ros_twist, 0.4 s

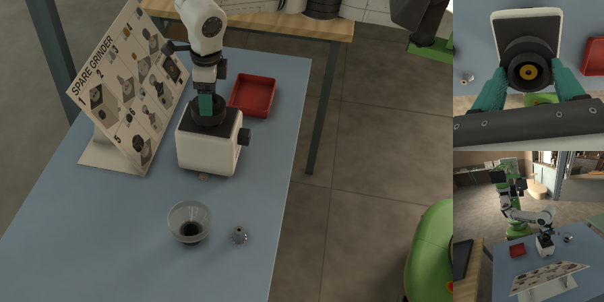R 848 375 210, 0 0 -100, 37 -93 0, 65. Camera 424 1096 981, 30 -58 -75, -89 -46 0

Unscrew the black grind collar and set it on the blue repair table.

twist: {linear: {x: 0.000, y: 0.000, z: 0.000}, angular: {x: 0.00, y: 0.00, z: 0.00}}
gripper: {position: 0.043}
